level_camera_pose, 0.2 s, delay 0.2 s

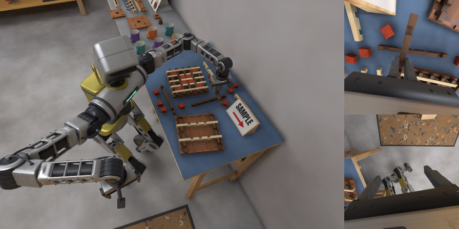R -160 792 194, 0 100 0, -86 0 -51, 110. L 299 896 786, 2 100 1, -97 3 -24, 13. Base. Camera 983, 3 83 56, 100 -3 0
R460698299500600500414500449110 L575724447502600501403503476013 B500500500

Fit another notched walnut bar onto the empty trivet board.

L565724423495600499402495480000
